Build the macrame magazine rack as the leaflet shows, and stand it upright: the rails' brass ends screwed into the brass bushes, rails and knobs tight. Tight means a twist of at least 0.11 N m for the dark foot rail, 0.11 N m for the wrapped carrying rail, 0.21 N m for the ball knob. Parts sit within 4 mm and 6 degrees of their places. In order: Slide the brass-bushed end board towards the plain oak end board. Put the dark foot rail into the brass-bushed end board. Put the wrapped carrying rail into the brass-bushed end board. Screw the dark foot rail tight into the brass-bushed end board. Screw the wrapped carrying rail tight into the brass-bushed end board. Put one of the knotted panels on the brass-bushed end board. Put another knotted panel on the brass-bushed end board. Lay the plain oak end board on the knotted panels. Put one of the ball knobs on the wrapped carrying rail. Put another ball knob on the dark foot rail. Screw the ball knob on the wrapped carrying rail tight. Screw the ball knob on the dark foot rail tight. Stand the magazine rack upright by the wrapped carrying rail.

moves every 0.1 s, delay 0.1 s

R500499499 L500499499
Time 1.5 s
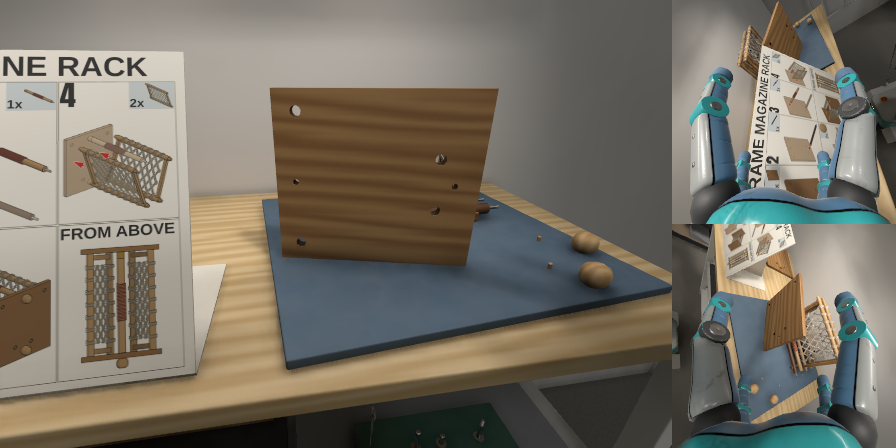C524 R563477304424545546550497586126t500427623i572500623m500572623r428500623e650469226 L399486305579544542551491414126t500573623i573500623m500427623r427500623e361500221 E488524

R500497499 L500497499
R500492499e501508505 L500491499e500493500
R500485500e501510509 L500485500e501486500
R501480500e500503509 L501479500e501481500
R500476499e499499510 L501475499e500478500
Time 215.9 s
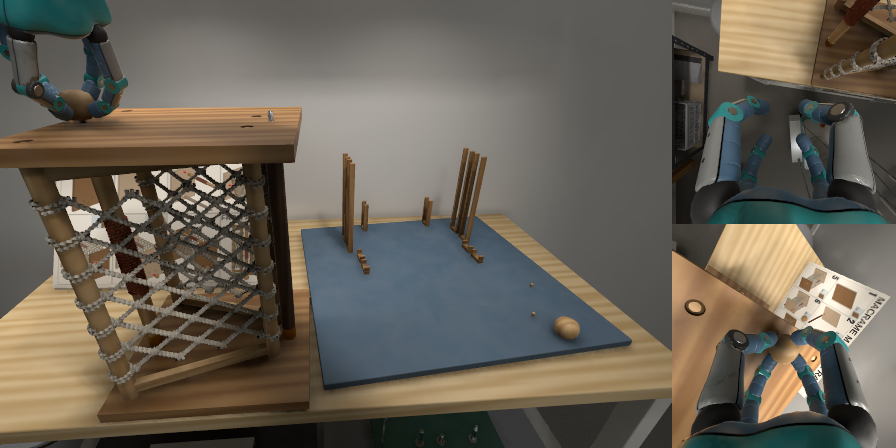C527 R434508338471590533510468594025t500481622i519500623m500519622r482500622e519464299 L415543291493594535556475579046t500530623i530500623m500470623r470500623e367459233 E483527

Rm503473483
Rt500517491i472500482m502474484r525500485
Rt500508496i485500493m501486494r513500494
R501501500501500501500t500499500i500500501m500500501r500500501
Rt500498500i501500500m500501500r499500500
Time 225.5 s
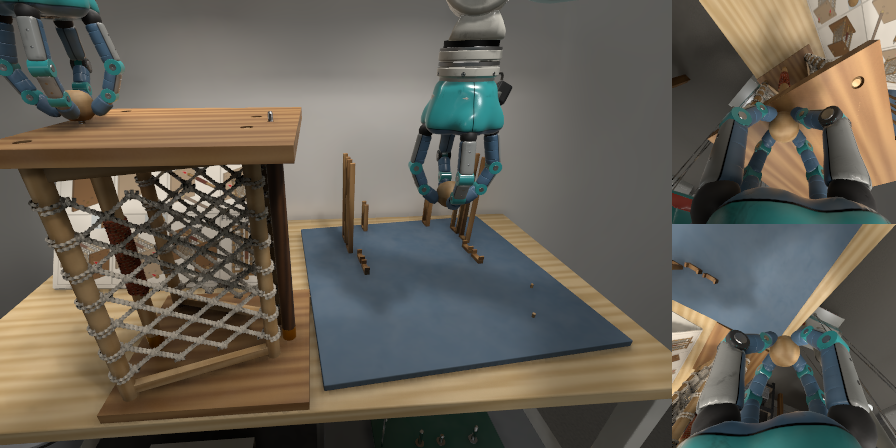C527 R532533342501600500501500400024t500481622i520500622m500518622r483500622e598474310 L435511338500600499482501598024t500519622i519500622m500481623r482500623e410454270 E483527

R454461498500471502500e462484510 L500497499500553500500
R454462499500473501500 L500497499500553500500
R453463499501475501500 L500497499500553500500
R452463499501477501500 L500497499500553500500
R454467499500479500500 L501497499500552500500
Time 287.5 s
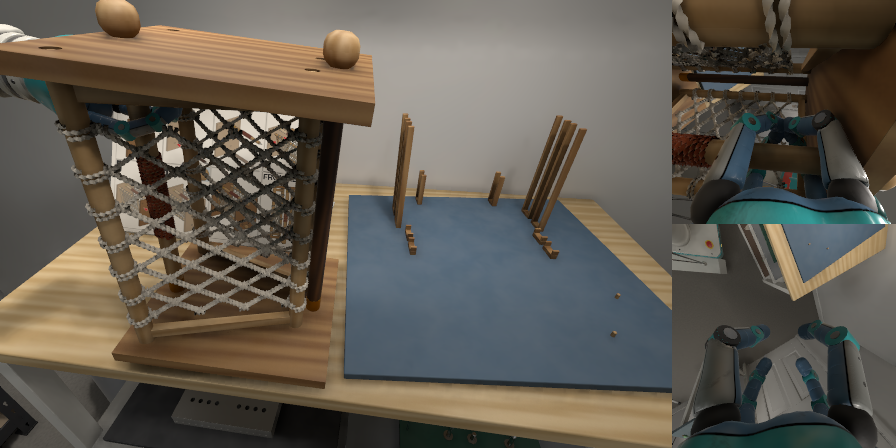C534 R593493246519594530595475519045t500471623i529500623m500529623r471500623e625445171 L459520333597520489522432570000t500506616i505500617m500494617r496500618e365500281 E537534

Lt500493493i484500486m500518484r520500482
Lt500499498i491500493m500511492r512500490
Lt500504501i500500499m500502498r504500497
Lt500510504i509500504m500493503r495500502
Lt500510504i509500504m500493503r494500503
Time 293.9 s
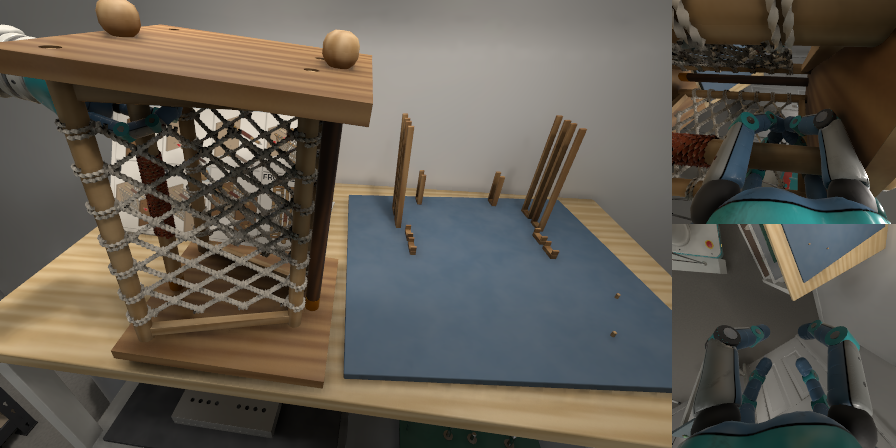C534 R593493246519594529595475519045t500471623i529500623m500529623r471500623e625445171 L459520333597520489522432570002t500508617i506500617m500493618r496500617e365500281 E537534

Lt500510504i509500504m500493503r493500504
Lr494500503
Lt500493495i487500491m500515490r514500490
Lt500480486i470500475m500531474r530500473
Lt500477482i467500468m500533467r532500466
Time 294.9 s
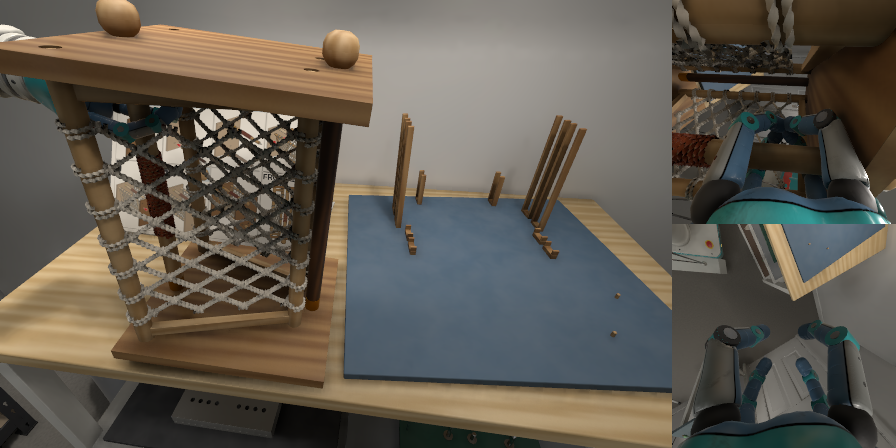C534 R593493246519594529595475519045t500471623i529500623m500529623r471500623e625445171 L460520333597520489522432570002t500508617i506500617m500493617r496500617e365500281 E537534

Lt500510504i509500505m500493504r493500504
Lm500494503
Lt500493495i486500491m500515490r514500490
Lt500480485i469500473m500531473r530500472
Lt500477482i467500467m500534467r533500466
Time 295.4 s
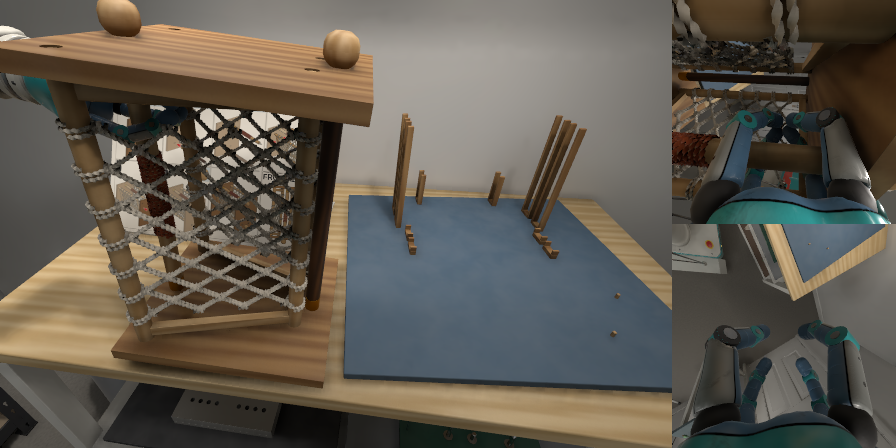C534 R593493246519594529595475519045t500471623i529500623m500529623r471500623e625445171 L460521333597520489522432570004t500509617i506500617m500492617r496500617e365500281 E537534

Lt500485488i475500476m500527475r526500475
Lt500491493i482500485m500520484r520500484
Lt500497497i489500492m500513491r513500491
Lt500503501i497500499m500505498r505500498
Lt500509504i506500503m500496503r496500503
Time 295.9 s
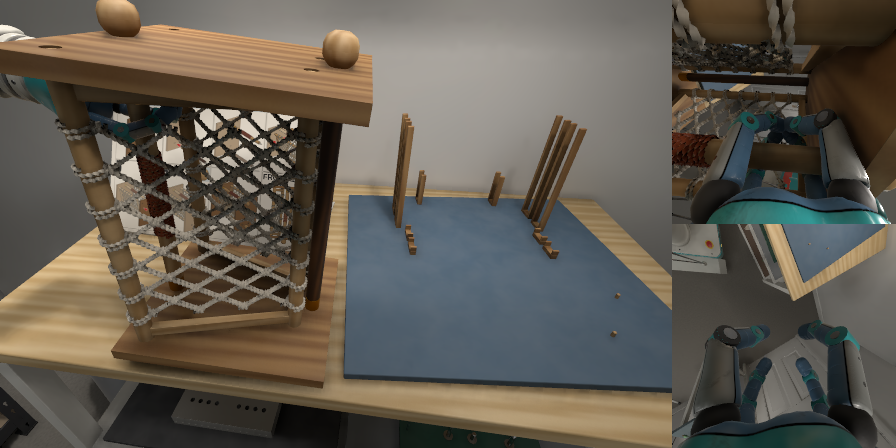C534 R593493246519594529595475519045t500471623i529500623m500529623r471500623e625445171 L460520333597520489522432570002t500508616i506500616m500493617r496500616e365500281 E537534

Lt500510504i509500504m500493504r493500504
hold
Lt500495497i489500493m500513492r512500492
Lt500482488i471500477m500530475r529500475
Lt500477482i466500468m500534466r533500466
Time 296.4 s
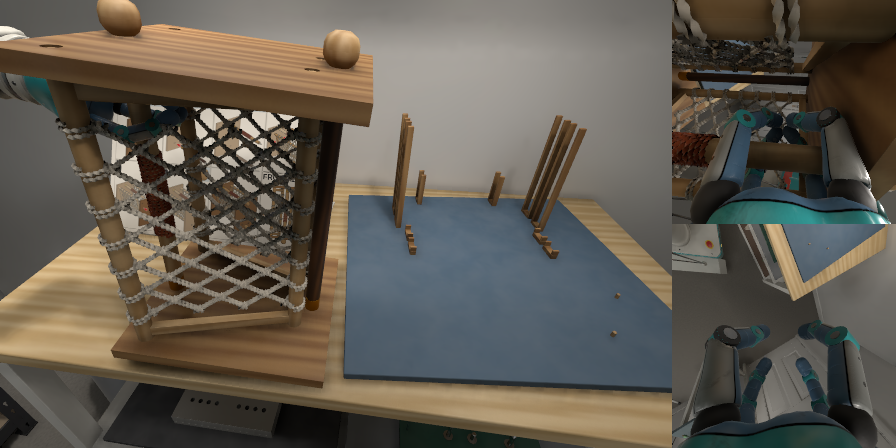C534 R593493246519594529595475519045t500471623i529500623m500529623r471500623e625445171 L460521333597520489522432570005t500510617i507500617m500492618r496500617e365500281 E537534

Lt500484488i475500477m500528474r526500474
Lt500491493i482500485m500521483r520500483
Lt500497497i489500493m500513491r513500491
Lt500503500i497500498m500505497r505500497
Lt500508503i506500503m500497502r496500502
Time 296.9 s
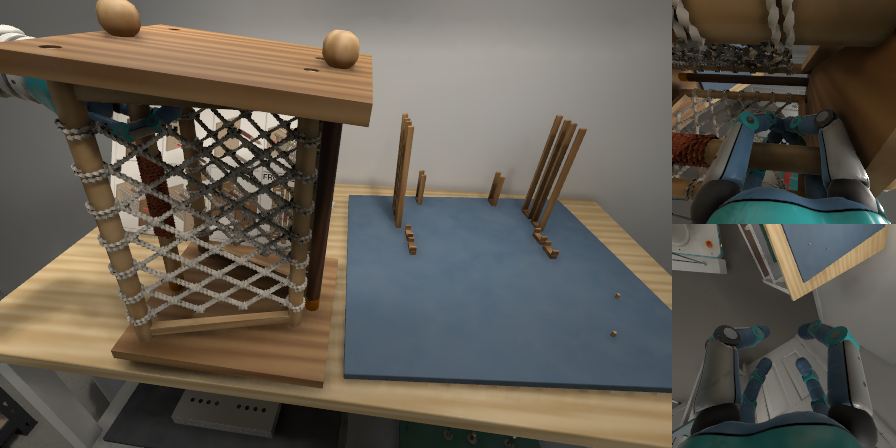C534 R593493246519594529595475519045t500471623i529500623m500529623r471500623e625445171 L460520333597520489522432570002t500508616i506500616m500493617r496500617e365500281 E537534

Lt500510505i509500505m500493504r493500504
Lt500509504
Lt500495497i489500493m500513492r512500492
Lt500481487i471500476m500530475r529500475
Lt500477481i466500467m500534466r533500466
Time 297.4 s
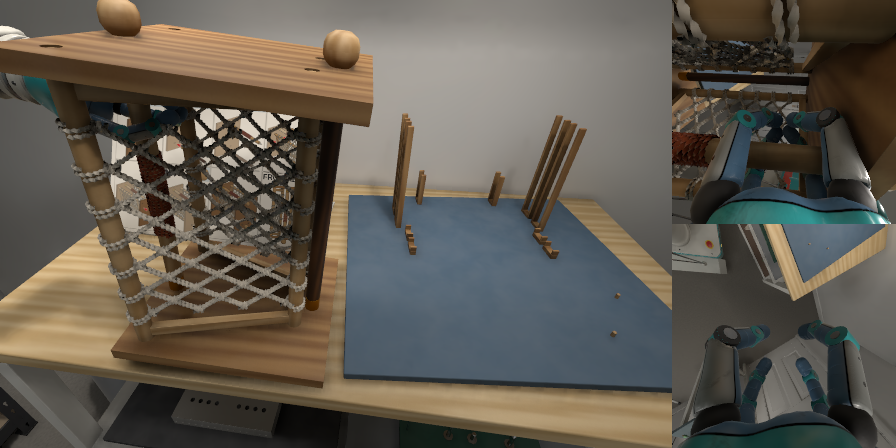C534 R593493246519594529595475519045t500471623i529500623m500529623r471500623e625445171 L460521333597520489522432570005t500510618i507500617m500492618r496500617e365500281 E537534

Lt500484487i475500477m500528474r526500474
Lt500491493i482500485m500521483r520500483
Lt500497498i489500493m500513491r513500491
Lt500503501i497500499m500505497r505500497
Lt500508503i506500503m500497502r496500502
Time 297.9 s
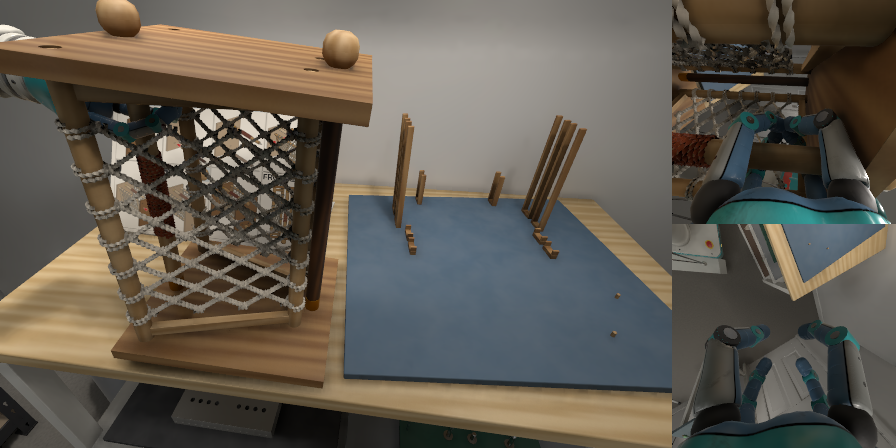C534 R593493246519594529595475519045t500471623i529500623m500529623r471500623e625445171 L460520333597520489522432570002t500508617i506500616m500493617r497500617e365500281 E537534

Lt500510504i509500505m500493504r493500504
Li508500504
Lt500495497i489500493m500513492r512500492
Lt500481487i471500476m500530475r529500475
Lt500477482i466500467m500534466r533500466
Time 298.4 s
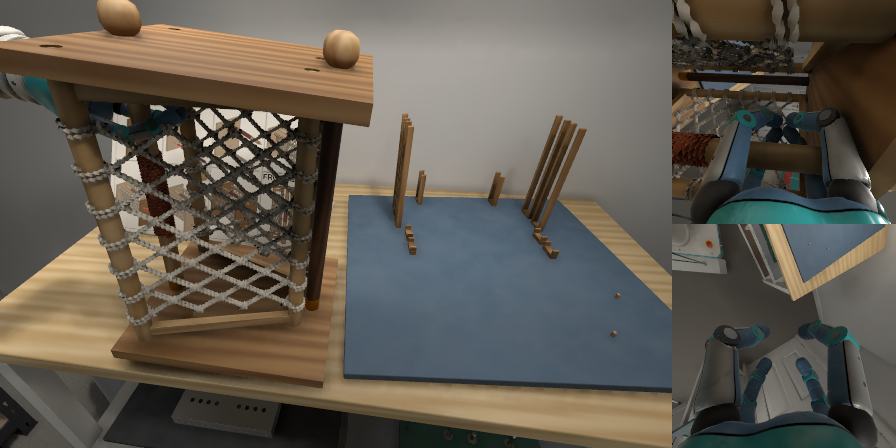C534 R593493246519594529595475519045t500471623i529500623m500529623r471500623e625445171 L460521333597520489522432570005t500510617i507500617m500492618r496500617e365500281 E537534

Lt500484487i475500477m500528474r526500474
Lt500491493i482500485m500521483r520500483
Lt500497497i489500493m500513491r513500491
Lt500503500i497500498m500505497r505500497
Lt500508503i506500503m500497502r496500502
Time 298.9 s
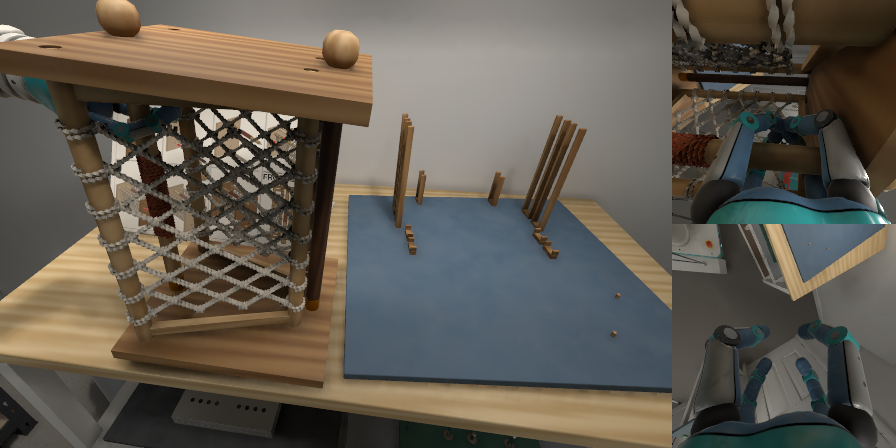C534 R593493246519594529595475519045t500471623i529500623m500529623r471500623e625445171 L460520333597520489522432570002t500508616i506500616m500493617r497500617e365500281 E537534

L502496499t500510505i509500505m500493504r493500504
L506492499501500503500t500509504i508500504
L511489499502500505500t500496498i490500494m500511493r510500494
L515486499502500506500t500483488i472500478m500529477r527500477
L519484498502500507500t500477482i466500467m500534466r533500466
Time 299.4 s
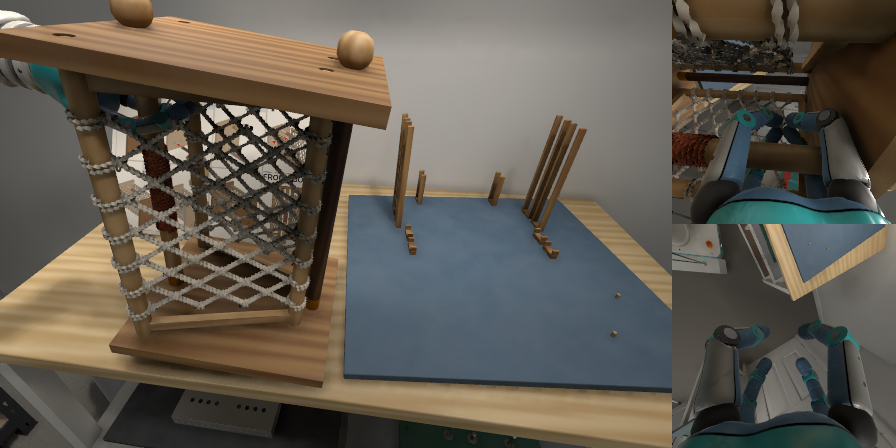C534 R593493246519594529595475519045t500471623i529500623m500529623r471500623e625445171 L463519333596524488525433570005t500510618i508500617m500492618r495500617e365498283 E537534

L522483497502500508500t500484487i474500476m500528474r527500473
L525483497503500508500t500491492i481500485m500521483r521500482
L526483497503499508500t500496496i488500492m500514490r514500490
L527483498503499509500t500502500i496500498m500506497r506500497
L528484498502500509500t500508503i504500503m500497502r498500502
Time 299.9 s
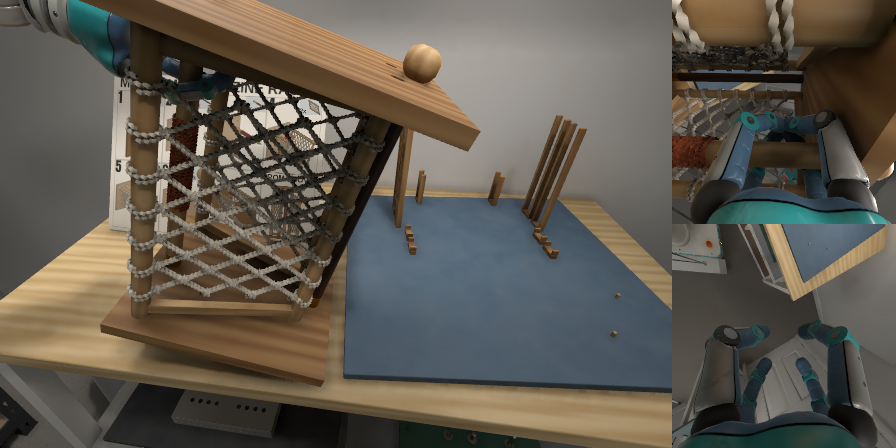C534 R593493246519594529595475519045t500471623i529500623m500529623r471500623e625445171 L476512331592538489534437569002t500508617i505500616m500493617r496500617e367484296 E537534

L528487497502500508500t500511504i509500505m500493504r493500504
L525490498502499508500
L523491498502499508500t500495497i490500494m500511493r510500493e520476522
L522492499502499507500t500480487i472500477m500529476r528500476e518493520
L522493499502500507500t500474480i466500466m500534466r535500464e517504520
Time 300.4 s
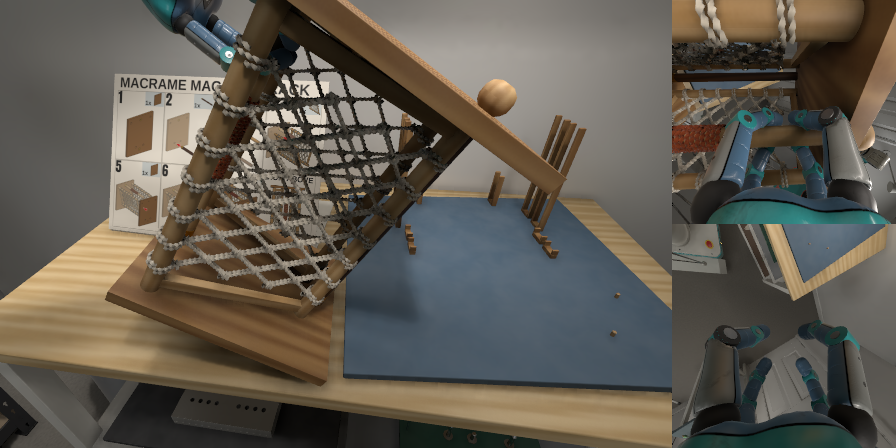C534 R593493246519594530595475519045t500471623i529500623m500529623r471500623e624445171 L491507330585551489544441568008t500513619i509500619m500492618r493500619e377465311 E537534

L523491498502500508500t500479484i471500471m500530471r531500468e521511522
L524488496502500509500t500483487i474500475m500529473e523515523
L523485497502500508500t500483487i474500475m500529473r531500470e525511522
L520480498502500507500i473500474m500530472
L514476498501499506500t500482486r531500469
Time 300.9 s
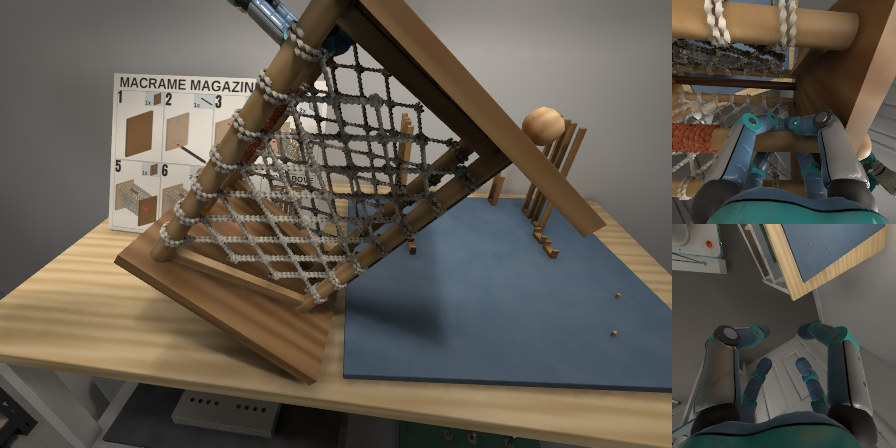C534 R593493246519594529595475519045t500471623i529500623m500529623r471500623e624445171 L504505329577563490552447567000t500507616i504500616m500494617r496500618e389472323 E537534

L510478498501499504500
L506484497501500503500r532500468
L502490498i472500473m500531471
hold
Lr532500467
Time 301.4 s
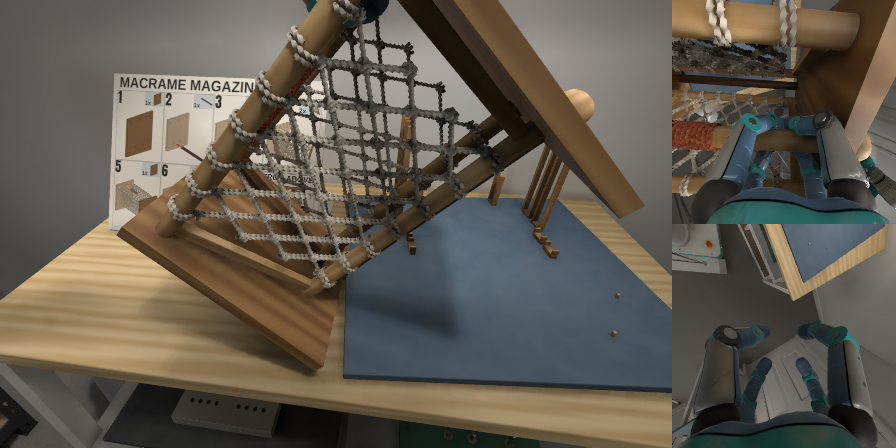C534 R593493246519594529595475519045t500471623i529500623m500529623r471500623e624445171 L508500329573567491554450567000t500507617i504500617m500494618r496500618e397472328 E537534

Lt500481485i472500472
Lm500532470
hold
L498494497
L498494496i471500472
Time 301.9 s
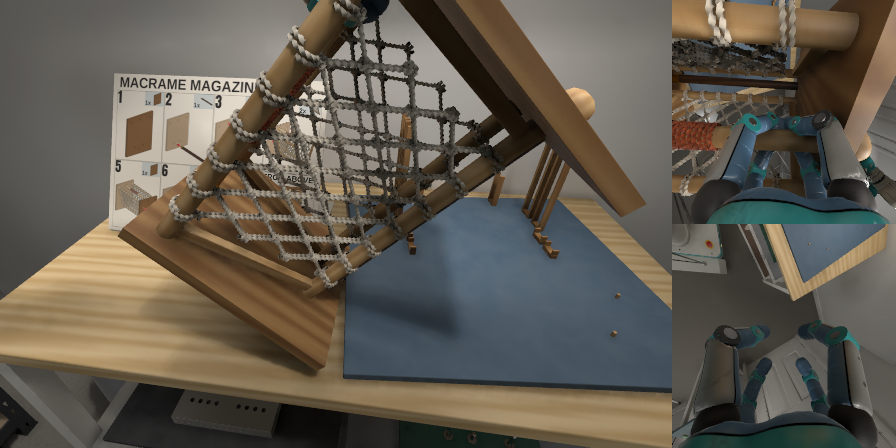C534 R593493246519594529595475519045t500471623i529500623m500529623r471500623e624445171 L508500329574567491554449567000t500507617i504500617m500494618r496500619e397472328 E537534

Lr533500466
L498494498500500502500
Li471500471m500532469
L498494498
hold
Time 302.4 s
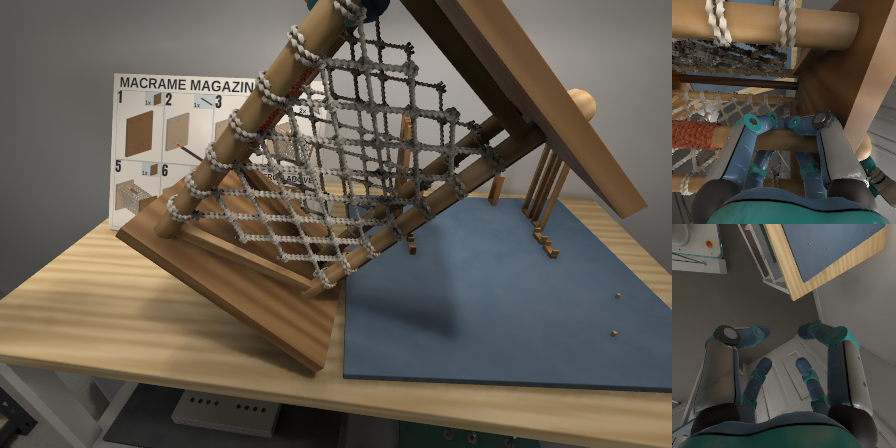C534 R593493246519594529595475519045t500471623i529500623m500529623r471500623e624445171 L508500329573568491555450567000t500507617i504500617m500494618r496500619e397472328 E537534

hold
hold
hold
hold
L501495500501499501500
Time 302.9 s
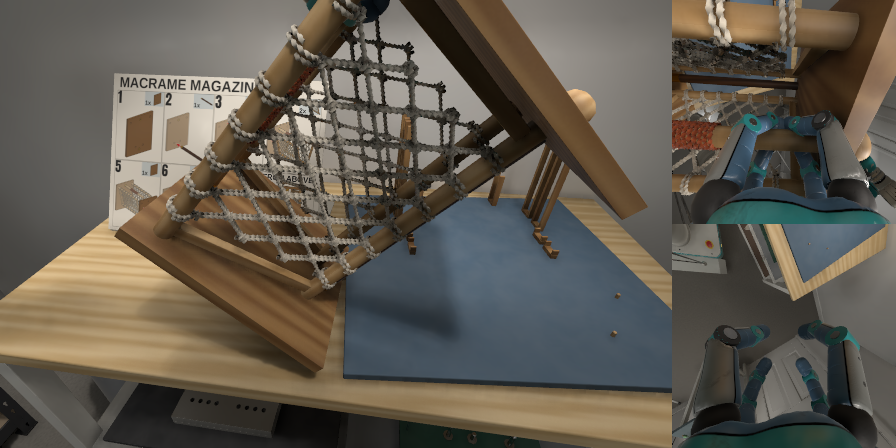C534 R593493246519594529595475519045t500471623i529500623m500529623r471500623e624445171 L508500328573568491555450567000t500507617i504500617m500494618r496500619e397472328 E537534

L505495502501497500500
L508495504500496500500
L509495504500495501500
L509496504500494501500
L509497505501494500500
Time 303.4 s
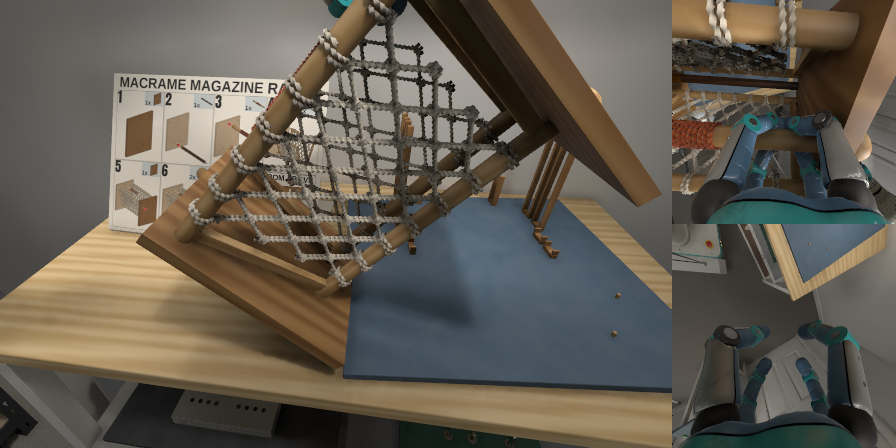C534 R593493246519594529595475519045t500471623i529500623m500529623r471500623e624445171 L513501331573568496550450571000t500507617i504500617m500494618r496500619e401474330 E537534

L506500503501496501500
L503503501
L500504499500499501500t500480484
L498502498
L498499498
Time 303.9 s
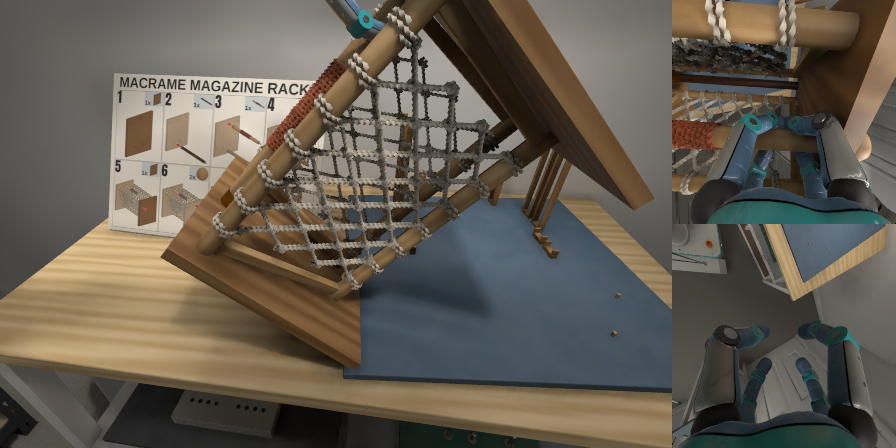C534 R593493246519594529595475519045t500471623i529500623m500529623r471500623e624445171 L516504333574568500546450573000t500507618i504500617m500494618r496500619e404477332 E537534

L498498497
L498498497
hold
L498498497
L503499497500500502500
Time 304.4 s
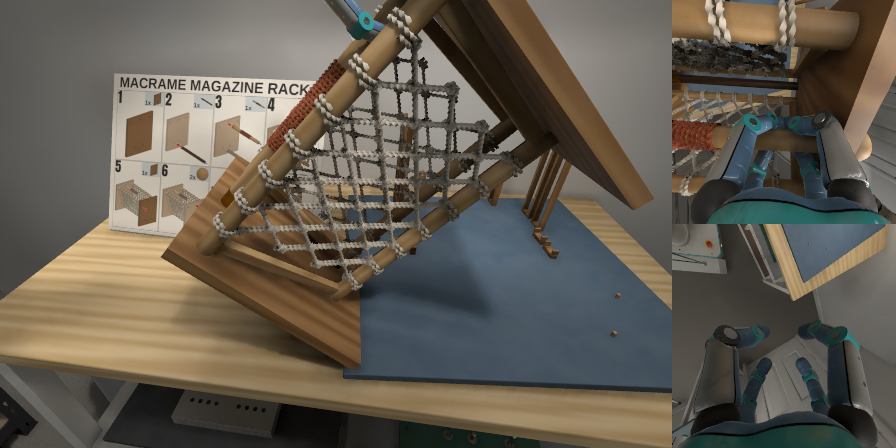C534 R593493246519594529595475519045t500471623i529500623m500529623r471500623e624445171 L516504333574568500546450573000t500507618i504500617m500494618r496500619e404477332 E537534

L509500497500500503500
L514501497500500504500
L517502496500500505500
L520506496500500507500
L523507496500500507500
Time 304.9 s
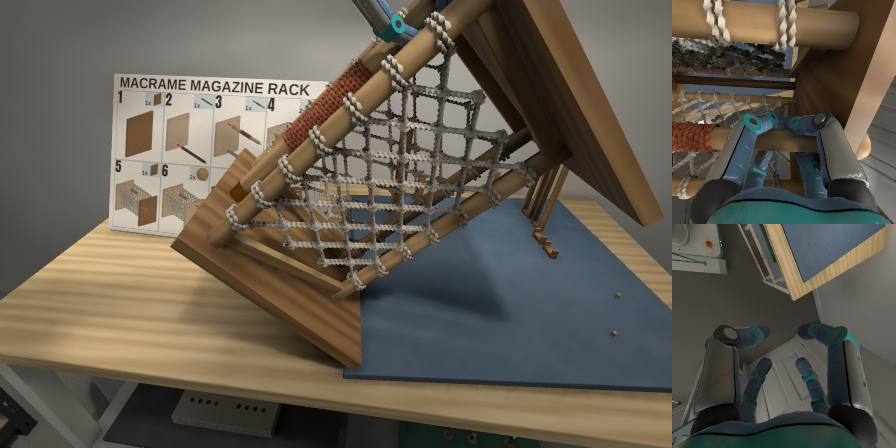C534 R593493246519594529595475519045t500471623i529500623m500529623r471500623e624445171 L523506333570572500549452573000t500507618i504500617m500494618r496500619e413479335 E537534

L527509497500500508500
L530510497500500509500
L531512496500499509500
L532514497500499509500
L531516497500500510500
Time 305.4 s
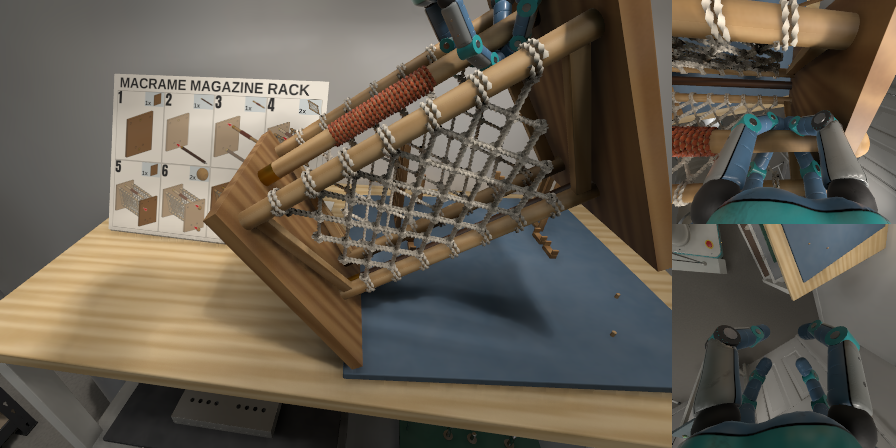C534 R593493246519594529595475519045t500471623i529500623m500529623r471500623e624445171 L540511332559581501555459573000t500507618i504500617m500494618r496500619e435481339 E537534

L530517497501500510500
L530518497501499510500
L529519497500499509500
L528520498500500509500
L526521498501500509500
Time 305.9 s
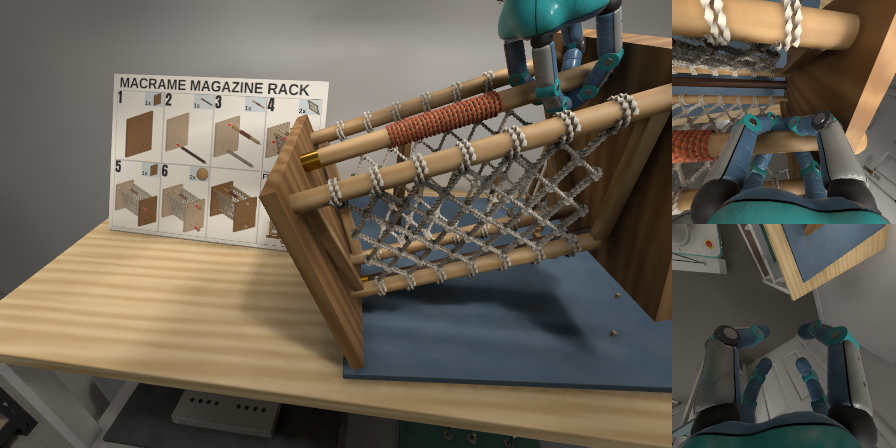C534 R593493246519594529595475519045t500471623i529500623m500529623r471500623e624445171 L558521331545589501561468572000t500507618i504500617m500494618r496500619e459482336 E537534

L524522498501500509500
L523522498501500509500
L520520498500499508500
L517518499500499507500
L513516499501500506500
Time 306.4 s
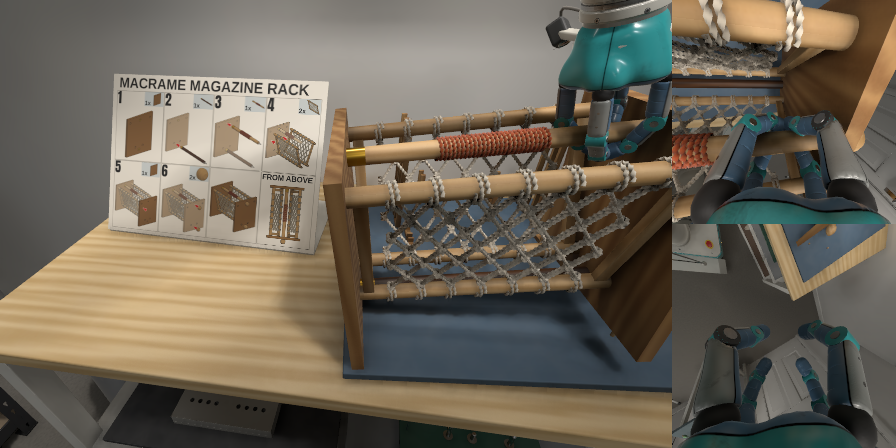C534 R593493246519594529595475519045t500471623i529500623m500529623r471500623e624445171 L571533330530595501566478572000t500507618i504500617m500494618r496500619e480482327 E537534

L511513499501500505500
L508511499501500504500
L505508499
L502505499500499502500
L500504500
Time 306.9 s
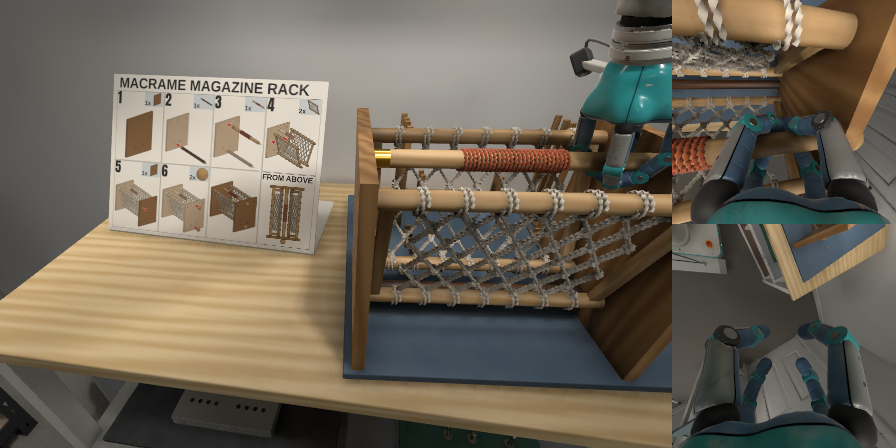C534 R593493246519594530595475519045t500471623i529500623m500529623r471500623e624445171 L577540330523597502567482572000t500507618i504500617m500494618r496500619e493483317 E537534

L500504500500500501500
hold
L498502500
hold
L498502500500500499500t500481484m500532469r533500466
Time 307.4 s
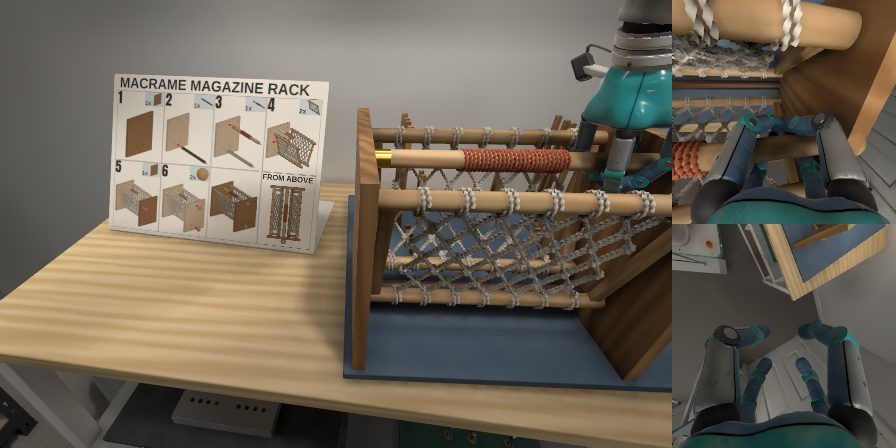C534 R593493246519594530595475519045t500471623i529500623m500529623r471500623e624445171 L578541330522597502567483572000t500506618i504500617m500494618r496500619e494483316 E537534

L497502500t500490492i481500484m500522482r523500480
L496500500t500509502i505500500m500497499r496500498
L494498499t500523505i525500505m500477504r475500503
L492498499t500523505i527500505m500475504r473500504
L490498500m500480504r478500504
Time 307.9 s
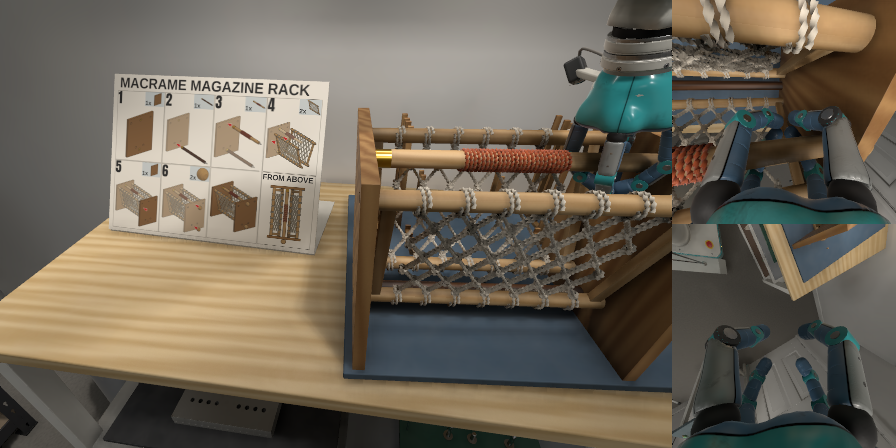C534 R593493246519594530595475519045t500471623i529500623m500529623r471500623e624445171 L576542330523597502567482572024t500521621i516500620m500483620r484500620e492484318 E537534

L490498500i511500502
L490499500i504500501
L491498499
L493497499
L495497499
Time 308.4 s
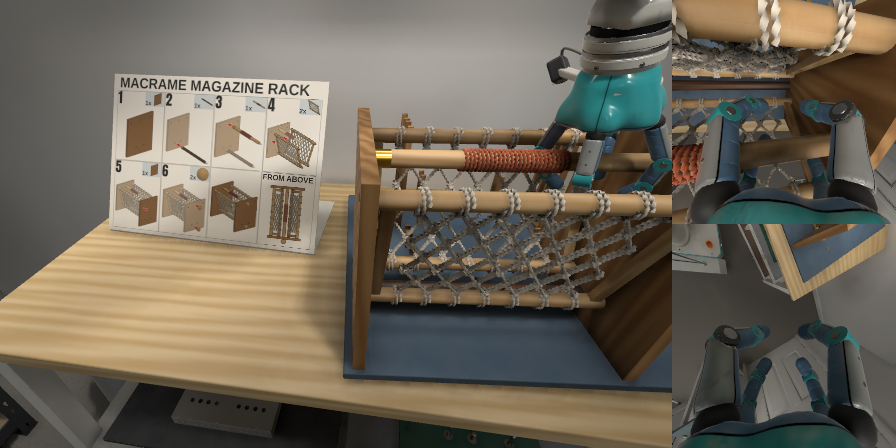C534 R593493246519594530595475519045t500471623i529500623m500529623r471500623e624445171 L571542330523597502567482572049t500531623i531500623m500469623r469500623e487485322 E537534

hold
L499497499
L499495499
L498492499
L498490499
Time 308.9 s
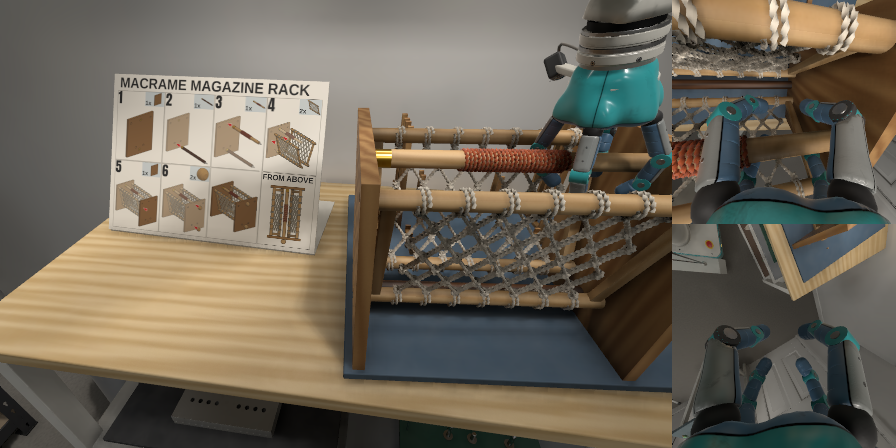C534 R593493246519594530595475519045t500471623i529500623m500529623r471500623e624445171 L570541330523597502567482572049t500531623i531500623m500469623r469500623e485485323 E537534

L497487499
L495482499
L494476499
L491469500
L487464502500500501500
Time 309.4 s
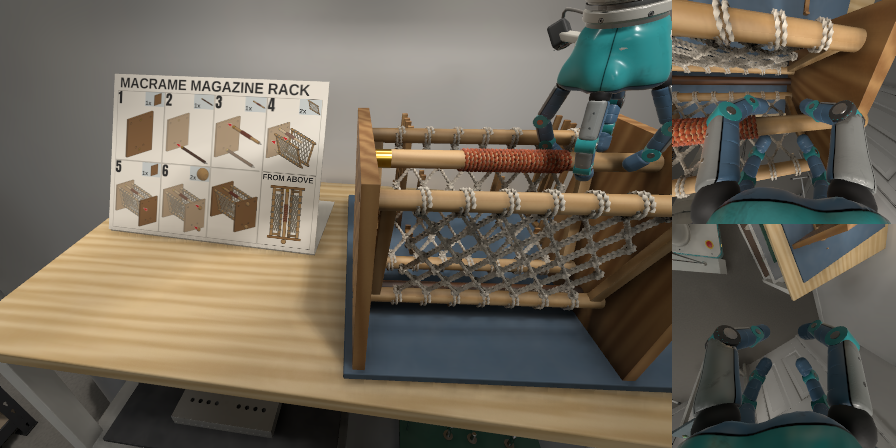C534 R593493246519594530595475519045t500471623i529500623m500529623r471500623e624445171 L568532330523597502567482572049t500531623i531500623m500469623r469500623e483481326 E537534

L477468513499501502500
L467477526499502503500
L460486535499502503500
L458492538498502503500
L456495538498502503500
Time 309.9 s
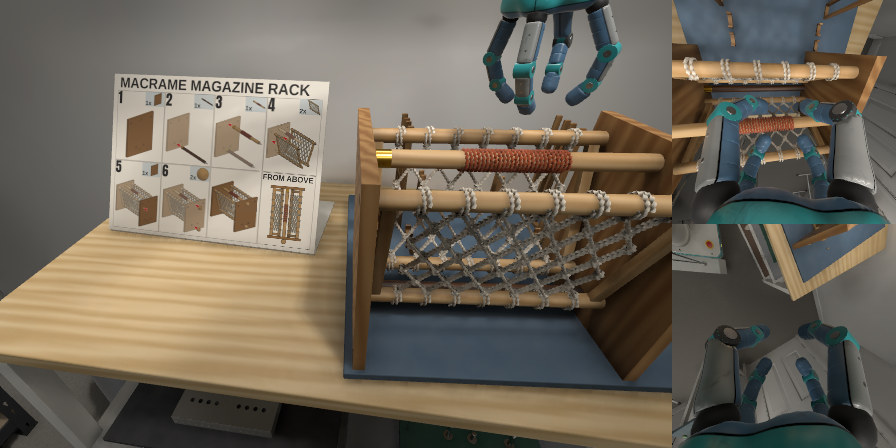C534 R593493246519594530595475519045t500471623i529500623m500529623r471500623e624445171 L552519343520598501569486571049t500532623i531500623m500469623r469500623e472474333 E537534

L456497537499502503500
L455497537499502503500
L454497535499502502500
L452496534499502502500
L451497532499502502500
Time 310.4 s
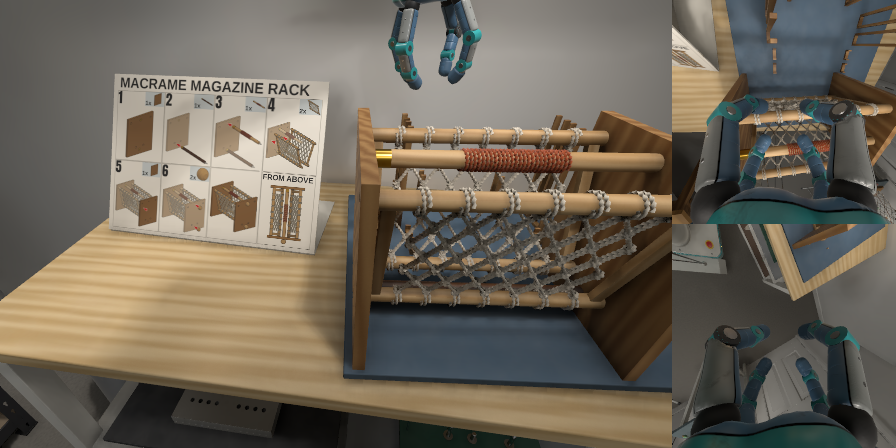C534 R593493246519594530595475519045t500471623i529500623m500529623r471500623e624445171 L528518363515599498573491568049t500532623i531500623m500469623r469500623e454472339 E537534

L451497531500502501500
L451497530
L450497530500502501500
L449497529
L450498528500502501500
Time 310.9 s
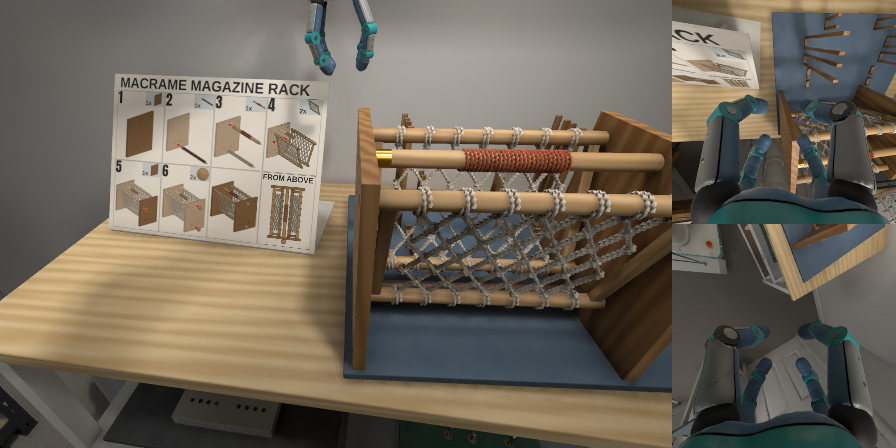C534 R593493246519594530595475519045t500471623i529500623m500529623r471500623e624445171 L501518380513599496575493565049t500532623i531500623m500469623r469500623e437471340 E537534

L449498529500502501500
L449498528500502502500
L449497527501502502500
L449497526501503503500
L448498525501503504500
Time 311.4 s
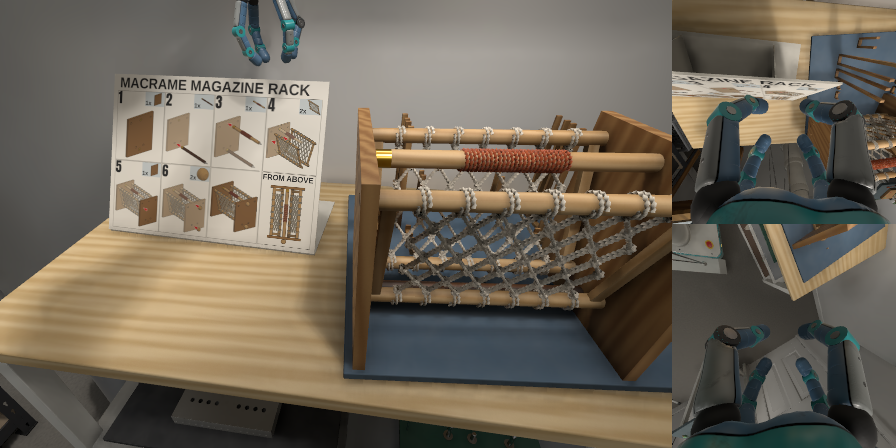C534 R593493246519594530595475519045t500471623i529500623m500529623r471500623e624445171 L474517396510599496578494562049t500532623i531500623m500469623r469500623e426469339 E537534

L451498522501503505500
L455499519502504505500
L463501516502503504500
L469504514501502503500
L479508509501502503500
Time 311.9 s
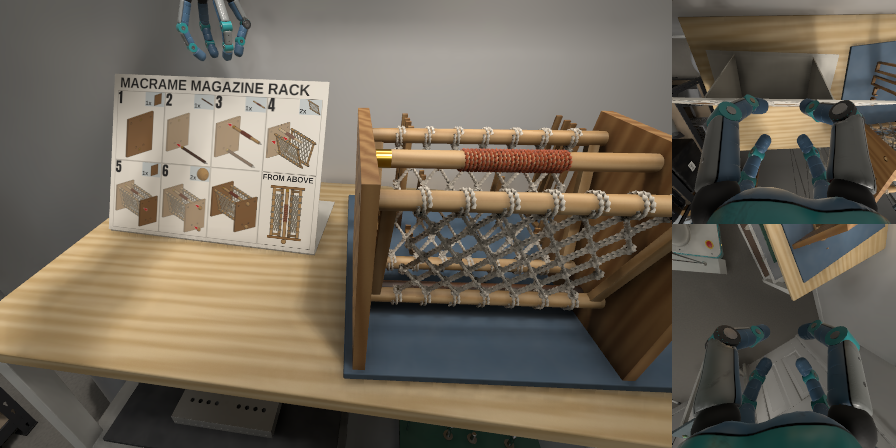C534 R593493246519594530595475519045t500471623i529500623m500529623r471500623e625445172 L450518407502600498582499558049t500532623i531500623m500469623r469500623e426467339 E537534

L487510505
L494507502
hold
hold
hold
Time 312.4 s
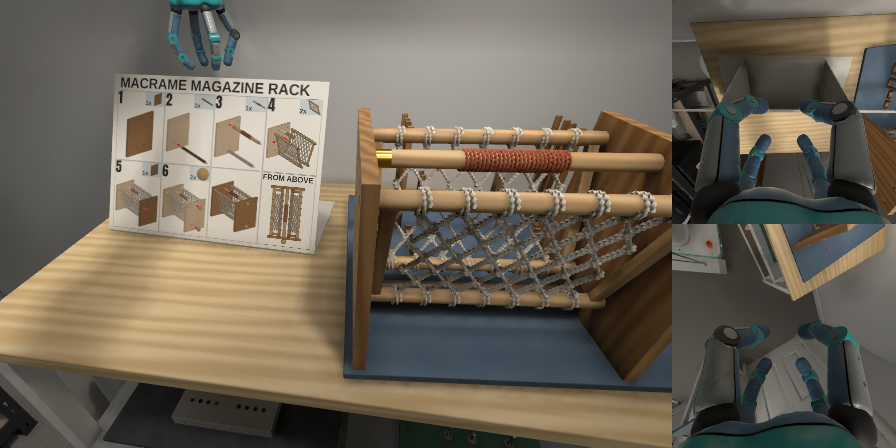C534 R593493246519594530595475519045t500471623i529500623m500529623r471500623e624445171 L445521410500600498583501556049t500532623i531500623m500469623r469500623e429469340 E537534

hold
hold
L499499500
L499499501
hold
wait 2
